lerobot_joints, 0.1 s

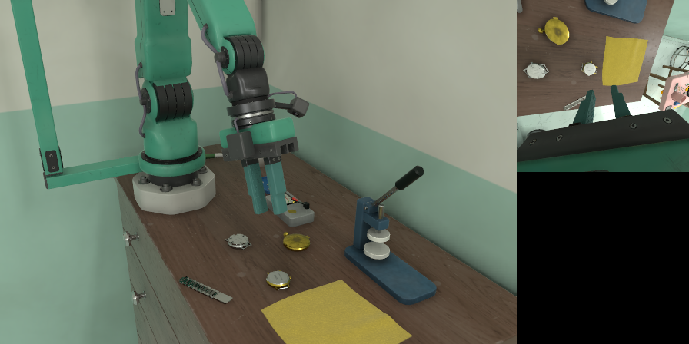R joints -6 0 134 26 76, 364 37 138, 34 3 -94, 88 34 33, 29. Camera 912 -258 465, -82 41 -40, 45 89 0
{"j1.pos": -5.7, "j2.pos": -0.4, "j3.pos": 134.3, "j4.pos": 26.2, "j5.pos": 75.6, "grip.pos": 26}

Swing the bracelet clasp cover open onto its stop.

{"j1.pos": -1.3, "j2.pos": 5.0, "j3.pos": 132.9, "j4.pos": 26.8, "j5.pos": 103.5, "grip.pos": 26}
